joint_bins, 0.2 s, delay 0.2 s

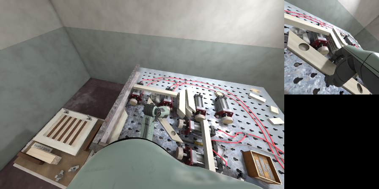R joints 26 -1 128 -28 -100 37, 421 -259 932, -1 -1 -100, 26 -97 0, 48, tips 20 22 149, 31 89 150, 8 89 150, -14 52 68. Torso joints 679. Base. Head -15 50. Camera 104 -20 1655, 62 -17 -77, -26 -97 0

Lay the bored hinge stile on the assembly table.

122 130 121 148 142 101 72 128 128 128 128 128 128 128 128 128 128 128 128 128 128 128 128 128 128
